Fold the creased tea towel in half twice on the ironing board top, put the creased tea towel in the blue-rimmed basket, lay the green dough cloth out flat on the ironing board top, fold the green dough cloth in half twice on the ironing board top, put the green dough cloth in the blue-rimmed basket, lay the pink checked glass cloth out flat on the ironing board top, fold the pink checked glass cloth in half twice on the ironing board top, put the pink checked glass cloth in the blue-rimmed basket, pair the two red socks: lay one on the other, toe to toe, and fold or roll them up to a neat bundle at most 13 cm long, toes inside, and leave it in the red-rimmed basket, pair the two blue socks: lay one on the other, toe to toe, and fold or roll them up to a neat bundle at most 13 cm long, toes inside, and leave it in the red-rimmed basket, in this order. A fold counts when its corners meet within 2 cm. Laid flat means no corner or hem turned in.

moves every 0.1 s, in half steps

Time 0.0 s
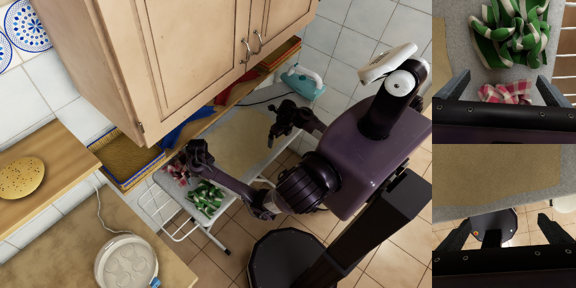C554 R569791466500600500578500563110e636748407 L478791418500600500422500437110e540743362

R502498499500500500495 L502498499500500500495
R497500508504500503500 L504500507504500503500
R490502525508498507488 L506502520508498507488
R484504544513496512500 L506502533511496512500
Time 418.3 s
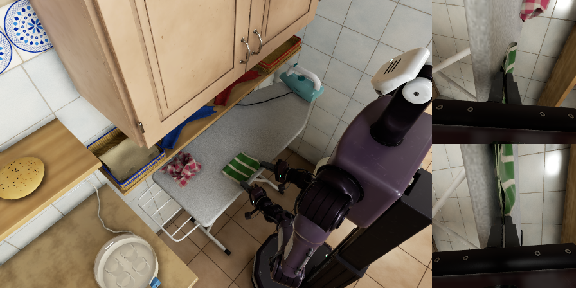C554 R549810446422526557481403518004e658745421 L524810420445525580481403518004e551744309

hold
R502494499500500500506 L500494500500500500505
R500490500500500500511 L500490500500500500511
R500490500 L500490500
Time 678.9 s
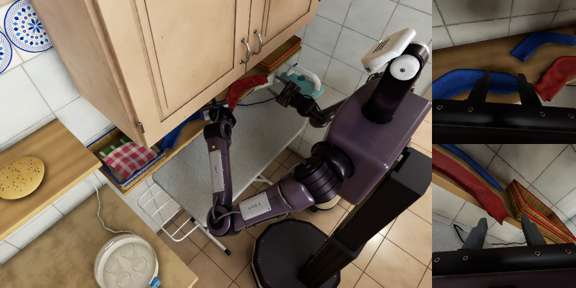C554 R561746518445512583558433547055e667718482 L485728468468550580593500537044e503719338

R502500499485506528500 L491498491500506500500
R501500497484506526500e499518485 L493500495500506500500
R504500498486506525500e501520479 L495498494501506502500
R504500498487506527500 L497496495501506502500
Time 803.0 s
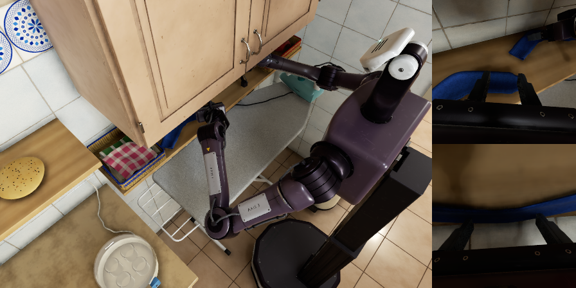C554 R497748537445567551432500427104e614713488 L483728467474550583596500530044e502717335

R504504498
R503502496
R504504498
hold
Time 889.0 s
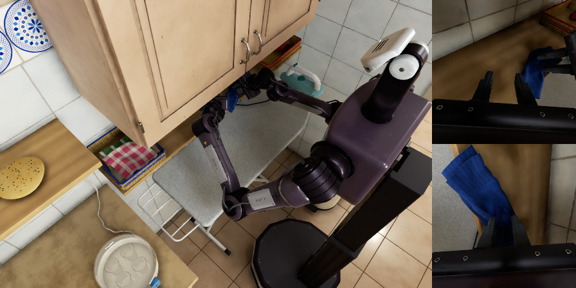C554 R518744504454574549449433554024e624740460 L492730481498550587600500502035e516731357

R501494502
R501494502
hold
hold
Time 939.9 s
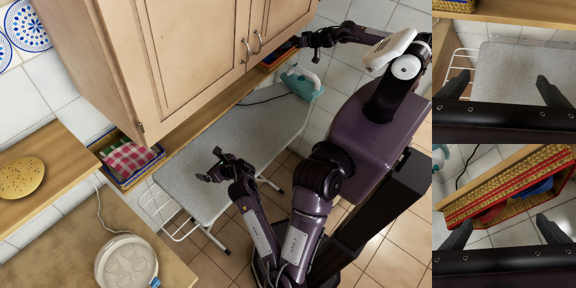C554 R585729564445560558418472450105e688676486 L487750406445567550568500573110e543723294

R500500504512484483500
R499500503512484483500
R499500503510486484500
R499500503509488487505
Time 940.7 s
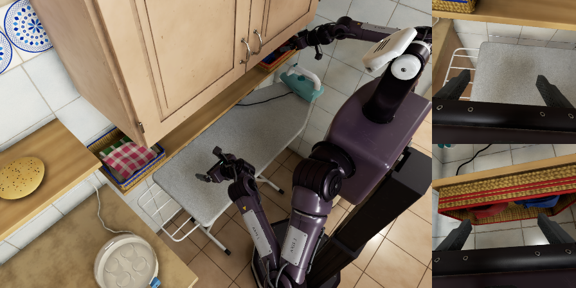C554 R584730567447564556426498432110e685672489 L487750406445567550568500573110e543723294

R502498499503498496500
R501498497
hold
hold
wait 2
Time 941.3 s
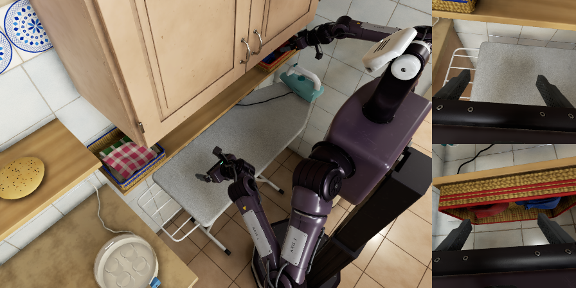C554 R584730567448564556427500432110e684672489 L487750406445567550568500573110e543723294

R508498480
R517498462
R525500447
R524500436
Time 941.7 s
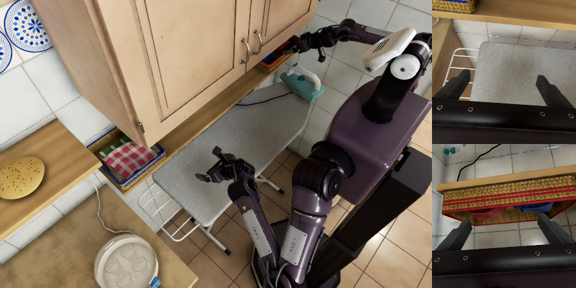C554 R587731560448564556427500432110e690678484 L487750406445567550568500573110e543723294

R519502432
R513508433
R508510433499498498500
R505512430
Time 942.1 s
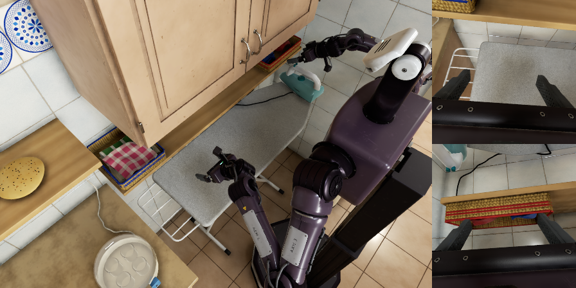C554 R590732545448564556427500431110e696689475 L487750406445567550568500573110e543723294

R502514429497500499500
R500514430
R497516432
R495518433499498498500
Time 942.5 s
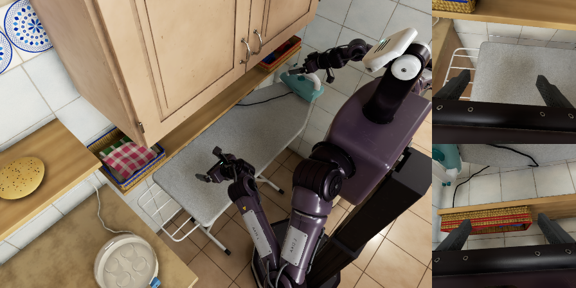C554 R590736530448565555427500431110e699694469 L487750406445567550568500573110e543723294

R491518435e503514485
R489522438497498499500e498528483
R488520446e497524486
R490514458
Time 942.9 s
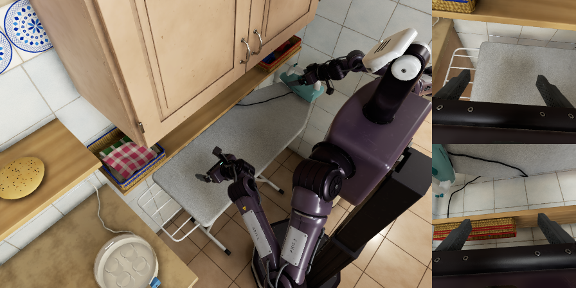C554 R588740517448566554428500431110e700699465 L487750406445567550568500574110e543723294

R496508475
hold
hold
hold
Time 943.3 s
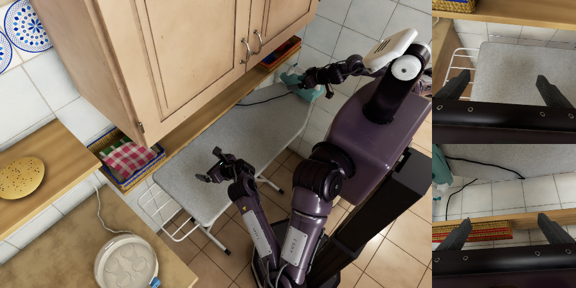C554 R587741514448566554428500430110e700699464 L487750406445567550568500573110e543723294

hold
R501498497
hold
hold
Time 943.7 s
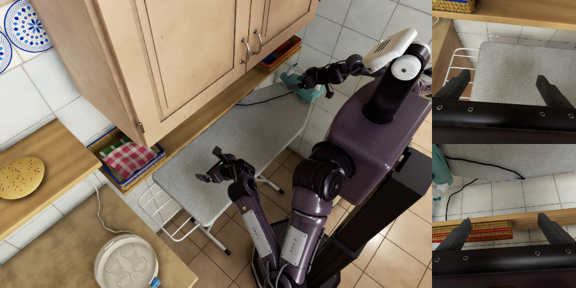C554 R587741514448567553428500430110e700699464 L487750406445567550568500573110e543723294

hold
hold
hold
hold
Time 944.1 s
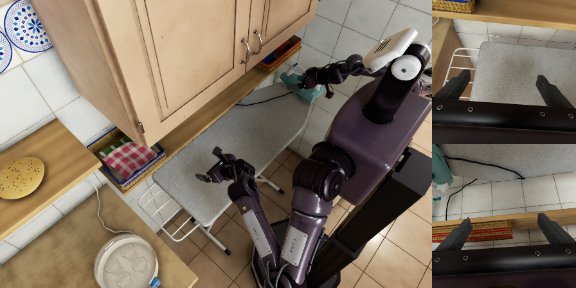C554 R587741514448567553428500430110e700699464 L487750406445567550568500573110e543723294

done
